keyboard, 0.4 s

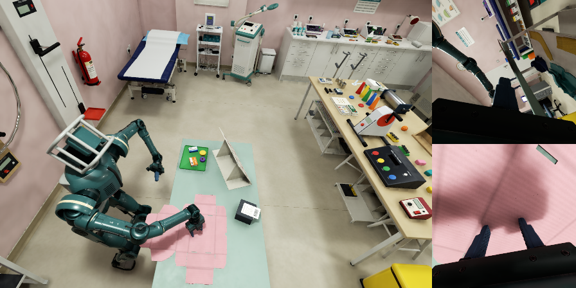R -23 1319 553, 12 98 -15, 77 0 64, 56. L -345 1315 932, 17 4 -98, 64 75 14, 0. Base. Camera 2116, 5 70 71, 100 -7 0

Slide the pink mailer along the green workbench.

R> d2 f9 L> a1 f1 k1 q1 j1
